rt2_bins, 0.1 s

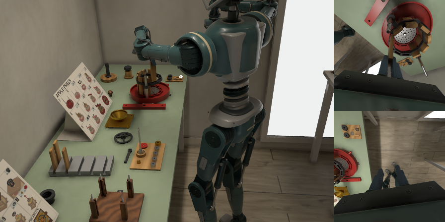R 422 -378 330, 0 -1 -100, -59 -81 1, 34. L 581 -24 240, -8 -30 -95, 97 -25 0, 9. Base. Camera -795 1156 973, 63 -59 -51, -69 -72 -4

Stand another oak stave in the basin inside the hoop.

0 128 128 128 128 128 128 176 128 128 126 128 128 128 255 128 128 128
